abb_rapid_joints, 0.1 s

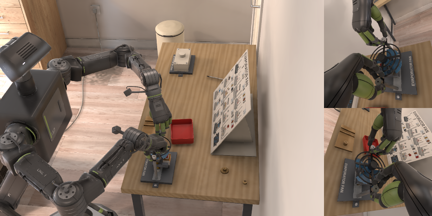R joints 88 36 -85 102 89 -57 1, 478 -31 1010, 0 1 -100, 42 91 0, 14, tips 15 32 125, 24 62 126, 6 61 126, -10 40 66, -21 39 59. L joints 75 48 -69 108 85 -65 -2, 471 109 1008, 0 -1 -100, -50 87 0, 15, tips 15 -32 125, 25 -60 126, 6 -64 125, -10 -40 66, -22 -39 59. Torso joints 437. Base. Camera 781 -1083 2193, -18 74 -65, 98 18 -7
T_ROB_R: MoveAbsJ [87.6,36.2,-85.1,101.7,88.6,-56.5,0.6], vmax, fine, tool0;
T_ROB_R: g_MoveTo 14.4;
T_ROB_R: Set_thumb [15.4,32.0,124.7];
T_ROB_R: Set_index [23.7,61.6,125.9];
T_ROB_R: Set_middle [6.2,61.4,125.8];
T_ROB_R: Set_ring [-9.6,39.9,65.9];
T_ROB_R: Set_little [-21.0,39.4,59.3];
T_ROB_L: MoveAbsJ [75.1,47.5,-69.3,107.9,84.9,-65.0,-2.3], vmax, fine, tool0;
T_ROB_L: g_MoveTo 14.7;
T_ROB_L: Set_thumb [14.8,-32.4,124.6];
T_ROB_L: Set_index [25.2,-60.1,125.5];
T_ROB_L: Set_middle [5.9,-64.0,125.3];
T_ROB_L: Set_ring [-10.3,-39.9,66.2];
T_ROB_L: Set_little [-21.8,-39.1,59.2];
Set_torso [437.3];
Set_base [0.0,0.0,0.0];

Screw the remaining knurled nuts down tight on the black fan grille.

T_ROB_R: MoveAbsJ [88.6,35.9,-86.2,100.1,92.9,-56.3,-5.5], vmax, fine, tool0;
T_ROB_R: g_MoveTo 0.0;
T_ROB_R: Set_thumb [15.9,45.5,119.8];
T_ROB_R: Set_index [22.4,54.2,122.9];
T_ROB_R: Set_middle [6.2,54.5,122.8];
T_ROB_R: Set_ring [-9.6,39.9,65.0];
T_ROB_R: Set_little [-20.8,39.4,58.4];
T_ROB_L: MoveAbsJ [75.6,47.7,-69.7,108.7,81.9,-65.1,3.4], vmax, fine, tool0;
T_ROB_L: g_MoveTo 0.0;
T_ROB_L: Set_thumb [18.0,-49.9,118.0];
T_ROB_L: Set_index [22.1,-54.4,122.5];
T_ROB_L: Set_middle [5.9,-53.6,121.8];
T_ROB_L: Set_ring [-10.3,-40.4,63.6];
T_ROB_L: Set_little [-20.8,-39.1,57.1];
Set_torso [434.8];
Set_base [0.2,0.2,0.0];
